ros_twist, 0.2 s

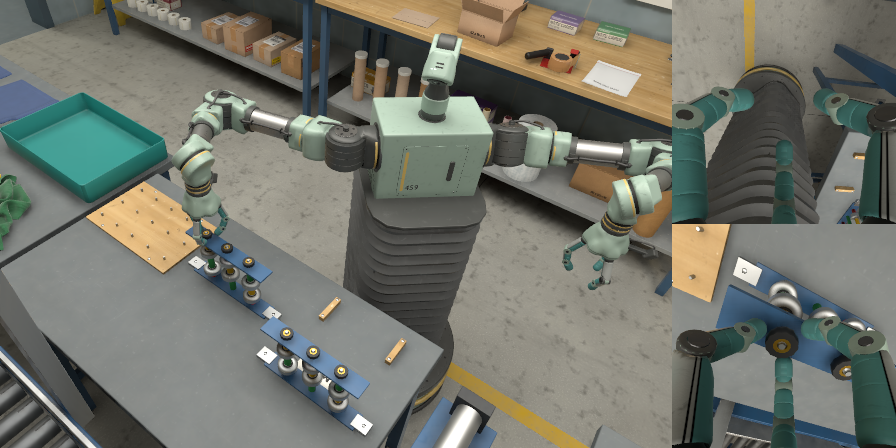R 133 -577 168, 0 0 -100, 71 71 0, 36, tips 0 -26 147, 23 13 147, -23 13 146. L 376 330 238, 0 0 -100, 100 -9 0, 60, tips 0 37 146, 33 -19 146, -33 -19 147. Base. Camera 1084 -381 1136, -70 10 -70, 10 99 5

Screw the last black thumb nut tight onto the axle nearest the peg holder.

right_twist: {linear: {x: 0.000, y: 0.001, z: 0.003}, angular: {x: 0.00, y: -0.02, z: 2.10}}
right_gripper: {position: 0.036}
right_thumb: {thumb_x: 0.000, thumb_y: 0.000, thumb_z: 0.000}
right_index: {index_x: 0.000, index_y: 0.000, index_z: 0.000}
right_middle: {middle_x: 0.000, middle_y: 0.000, middle_z: 0.000}
left_twist: {linear: {x: 0.000, y: 0.000, z: 0.000}, angular: {x: 0.00, y: 0.00, z: 0.00}}
left_gripper: {position: 0.060}
left_thumb: {thumb_x: 0.000, thumb_y: 0.000, thumb_z: 0.000}
left_index: {index_x: 0.000, index_y: 0.000, index_z: 0.000}
left_middle: {middle_x: 0.000, middle_y: 0.000, middle_z: 0.000}
cmd_vel: {linear: {x: 0.000, y: 0.000}, angular: {z: 0.00}}
